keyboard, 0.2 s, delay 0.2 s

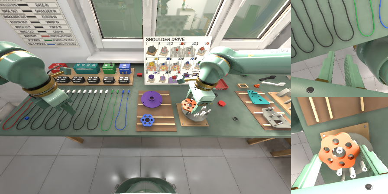R 213 371 257, 0 100 -1, 0 1 100, 73. L -304 337 204, 0 100 0, 85 0 -52, 20. Base. Head 0 51. Camera 495, 0 78 63, 100 0 0

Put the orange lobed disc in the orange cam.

R> d15 f12 w4 x9
